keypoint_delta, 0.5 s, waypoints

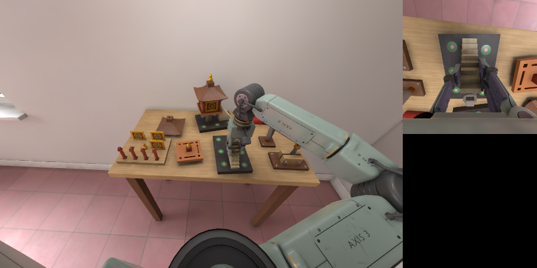R 142 460 396, -2 100 1, -100 -2 -4, 34. Base. Camera 546, 0 68 73, 100 0 0

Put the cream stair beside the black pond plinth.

R499499501515500500490502499 B499499501
